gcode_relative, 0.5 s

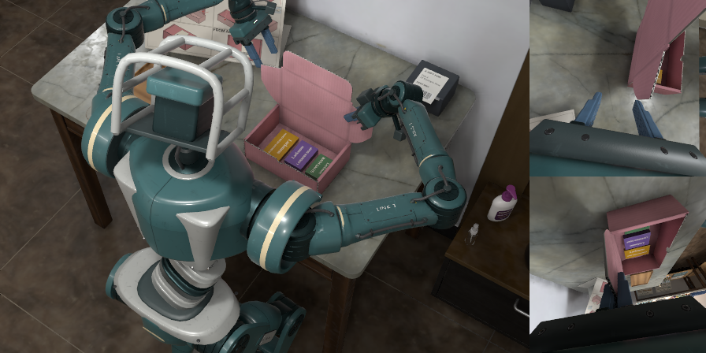R 513 -110 179, 3 63 -77, -100 5 1, 2. L 571 185 181, -4 -50 -86, -100 5 1, 55. Base. Camera -570 -594 1569, 48 33 -82, 55 -83 -1

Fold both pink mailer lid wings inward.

T1 G91 G1 X0.0 Y0.0 Z0.0 A0.0 B0.0 C0.0 S0.0
T2 G91 G1 X-39.2 Y-25.9 Z2.1 A-4.9 B0.1 C-0.1 S55.3
